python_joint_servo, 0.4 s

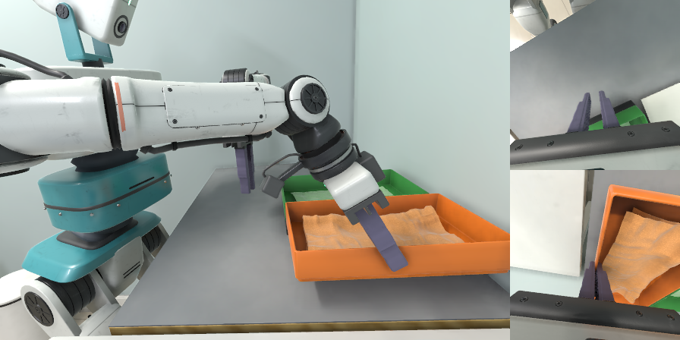R joints 92 22 -96 71 -103 61 -146, 680 -87 83, 48 16 -87, -33 94 -1, 3. L joints 95 40 -88 122 -84 92 -98, 360 129 92, 0 0 -100, 0 100 0, 20. Torso joints 291. Base. Camera 633 -457 330, -37 88 -29, 93 36 -9
right.servo_j([1.613, 0.387, -1.673, 1.243, -1.802, 1.059, -2.544])
right.gripper.move(0.003)
left.servo_j([1.652, 0.695, -1.537, 2.130, -1.472, 1.608, -1.704])
left.gripper.move(0.020)
torso.move(0.291)
base.move(0.000, 0.000, 0.000)

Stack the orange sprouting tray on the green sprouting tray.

right.servo_j([1.708, 0.308, -1.627, 1.266, -1.764, 1.163, -2.458])
right.gripper.move(0.000)
